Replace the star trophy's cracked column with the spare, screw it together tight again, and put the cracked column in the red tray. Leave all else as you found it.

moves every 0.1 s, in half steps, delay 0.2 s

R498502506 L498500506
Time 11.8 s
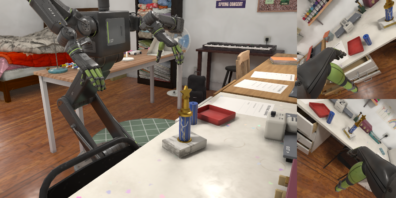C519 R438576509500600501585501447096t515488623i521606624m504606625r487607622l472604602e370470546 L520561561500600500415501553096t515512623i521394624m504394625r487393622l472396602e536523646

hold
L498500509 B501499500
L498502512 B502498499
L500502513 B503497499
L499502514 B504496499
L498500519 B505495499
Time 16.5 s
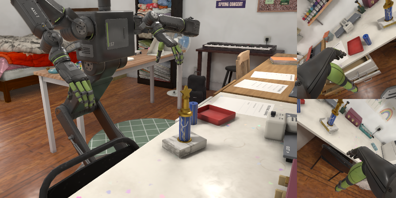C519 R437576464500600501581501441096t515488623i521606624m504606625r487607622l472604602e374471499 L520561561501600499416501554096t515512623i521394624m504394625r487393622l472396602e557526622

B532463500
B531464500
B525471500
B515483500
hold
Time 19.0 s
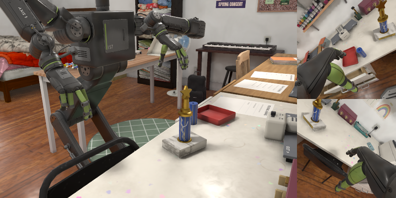C519 R439576437500600501581501441096t515488623i524605624m506606625r490540570l479539563e377471475 L523561535501600499416501554096t515512623i521394624m504394625r487393622l472396602e559526597

Rl500500499 Li502500500m501500500r500533498l502518507
Lm502500500r502561474l505549500
Li502500500r502554453l507562474
Lr504529453l505542454
Lr502506474l503513462
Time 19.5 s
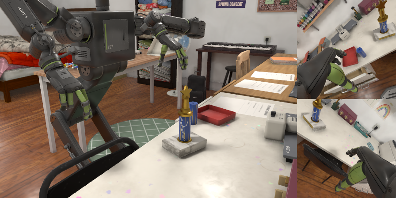C519 R439576437500600501581501441096t515488623i524605624m506606625r490540566l479539560e377471475 L523561535501600499416501554096t515512623i523395624m505394625r487446607l474434607e559526597

Lr500501491l501500483
Lr500500495l501500494
Lr500499496l500500496
R500498500498502499500 Lr500500498l500500498
R502498494500504497500 Lr500500499l500500499
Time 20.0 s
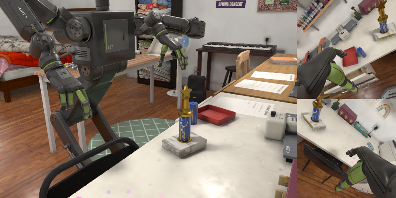C519 R439576437500600501581501441096t515488623i524605624m506606625r490540566l479539560e377471475 L523561535501600499416501554096t515512623i524395624m506394625r490461568l479461561e559526597

R503498490499508494500
R506498484498512493500
R506498479498516490500
R507500475499520489500e462546492
R512502473499520489500e462556490
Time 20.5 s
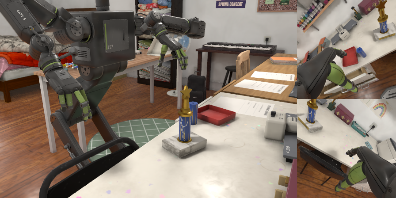C519 R440577434504600500576497435096t515488623i524605624m506606625r490540566l479539560e372476474 L523561535501600499416501554096t515512623i524395624m506394625r490460566l479461560e559526597

R517506476500522487500e466564485
R525506476503524487500e470570480
R532508477506522487500e475578477
R539510480507520488500e486582473
R548508485509520489500e497584469
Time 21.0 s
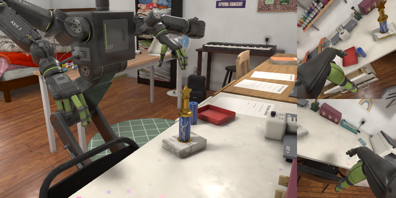C519 R446578427516599499561490421096t515488623i524605624m506606625r490540566l479539560e363494469 L523561535501600499416501554096t515512623i524395624m506394625r490460566l479461560e559526597

R559504491512518489500e511584465
R571502499510514490500e519582461
R577498507511510493500e538578456
R585488513513506497500e551566457
R589480521511502499500e562554455
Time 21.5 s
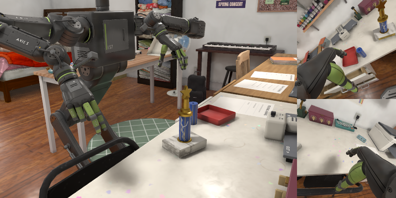C519 R462581424526596505547493412096t515488623i524605624m506606625r490540566l479539560e367516459 L523561535501600499416501554096t515512623i524395624m506394625r490460566l479461560e559526597

R591470528510498500500e571544455
R590462532507496504500e580528457
R586454537505494507500e584512460
R578444541501492508500e585496466
R569440541497490510500e587488473
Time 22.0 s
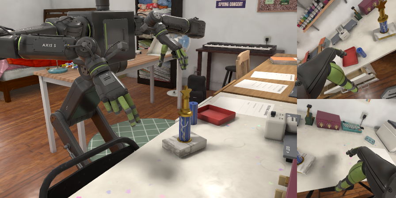C519 R486574431524596515547502412096t515488623i524605624m506606625r490540566l479539560e388526448 L523561535501600499416501554096t515512623i524395624m506394625r490460566l479461560e559526597

R561436542494490511500e583476478
R553436543493490512500e579468482
R542436540491492514500e574464491
R535438536490494512500e563458495
R526444534488494511500e557460500
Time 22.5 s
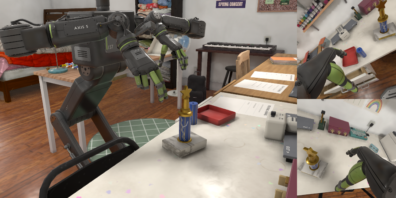C519 R502558441513598513554504416096t515488623i524605624m506606625r490540566l479539560e409519442 L523561535501600499416501554096t515512623i524395624m506394625r490460566l479461560e559526597

R519446531488494511500e547460502
R513454526490496510500e540464505
R509464520491498508500e532470505
R507472516493498505500e526478506
R504480511495500503500e515482504
